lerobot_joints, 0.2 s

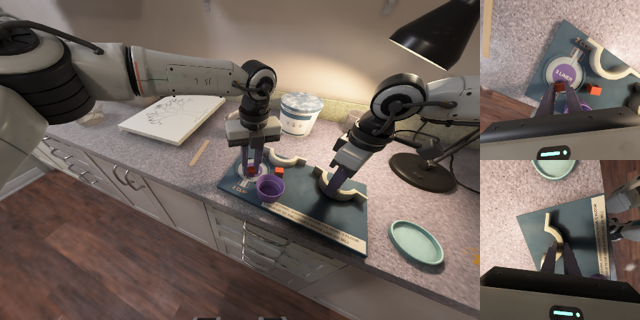R joints 123 54 -124 115 -75 77 15, 409 -256 43, 0 0 -100, -63 77 0, 16. L joints 107 2 -107 74 -69 80 78, 478 -33 45, 0 0 -100, 19 -98 0, 24. Torso joints 352. Base. Head 0 45. Camera 151 0 414, 71 0 -71, 0 -100 0
{"right_j1.pos": 123.4, "right_j2.pos": 53.9, "right_j3.pos": -124.1, "right_j4.pos": 115.4, "right_j5.pos": -75.3, "right_j6.pos": 76.7, "right_j7.pos": 14.7, "right_grip.pos": 13, "left_j1.pos": 106.8, "left_j2.pos": 2.2, "left_j3.pos": -107.0, "left_j4.pos": 74.2, "left_j5.pos": -68.9, "left_j6.pos": 79.7, "left_j7.pos": 78.5, "left_grip.pos": 19, "t1.pos": 352.5, "forward.pos": 0.0, "left.pos": 0.0, "turn_left.pos": 0.0, "pan.pos": -0.1, "tilt.pos": 45.0}

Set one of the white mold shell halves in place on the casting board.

{"right_j1.pos": 125.2, "right_j2.pos": 54.0, "right_j3.pos": -122.6, "right_j4.pos": 114.8, "right_j5.pos": -73.2, "right_j6.pos": 79.2, "right_j7.pos": 14.1, "right_grip.pos": 0, "left_j1.pos": 108.3, "left_j2.pos": 2.4, "left_j3.pos": -105.8, "left_j4.pos": 73.8, "left_j5.pos": -67.8, "left_j6.pos": 81.5, "left_j7.pos": 78.1, "left_grip.pos": 0, "t1.pos": 352.5, "forward.pos": -0.1, "left.pos": 0.0, "turn_left.pos": 0.0, "pan.pos": -0.1, "tilt.pos": 45.0}
